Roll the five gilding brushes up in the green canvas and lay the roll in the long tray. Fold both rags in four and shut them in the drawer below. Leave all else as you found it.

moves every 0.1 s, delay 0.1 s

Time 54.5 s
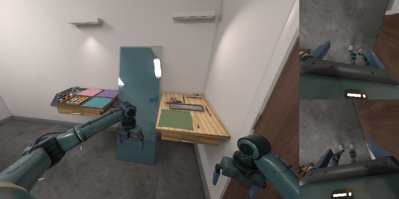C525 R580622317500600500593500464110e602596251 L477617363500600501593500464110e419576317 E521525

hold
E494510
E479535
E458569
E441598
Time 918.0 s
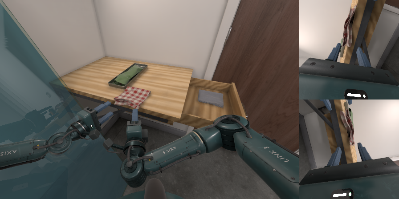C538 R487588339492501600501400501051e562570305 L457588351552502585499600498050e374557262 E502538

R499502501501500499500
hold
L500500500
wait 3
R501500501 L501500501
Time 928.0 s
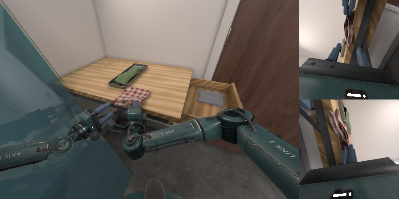C538 R486584355492501600501400501004e563565306 L457589352552500585500600500050e375558263 E502538

R500503499501500499507
R500499500500500500517
R499496500
R499493498500500500522
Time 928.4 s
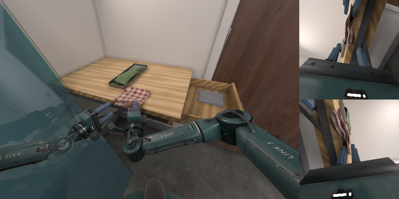C538 R486583355492500600500400500023e563565307 L457589352552500585500600500050e375558263 E502538

R500495492
R500497484499500500515
R500499479e497501500
R499501480500500500508
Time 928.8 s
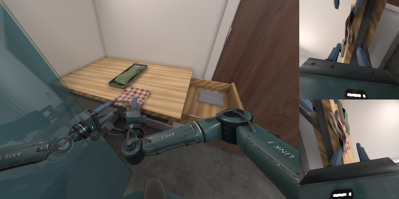C538 R486581349492500600500400500046e562565307 L457589352552500585500600500050e375558263 E502538

R497505484
R495510488
R496507494
hold
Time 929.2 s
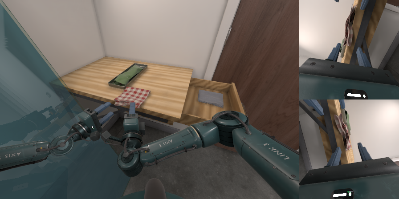C538 R485584344492500600500400500052e560567306 L457589352552500585500600500050e375558263 E502538

hold
hold
L500500501501501500500
L502500503
L503500504500502500500
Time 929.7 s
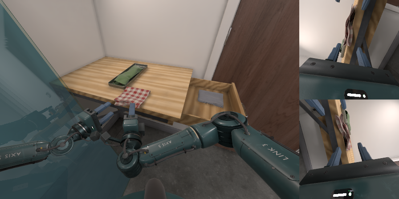C538 R485584344492500600500400500052e560567306 L457589352553500585500600500050e375558263 E502538

L503499505
L503499505500502500500
L504500505
L503500505500502500500
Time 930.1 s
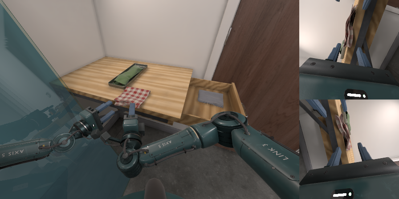C538 R485584344492500600500400500052e560567306 L458588354554500584500600500050e375558264 E502538

L503500505
L503500505500502500500
L504500505
L503499505500502500500
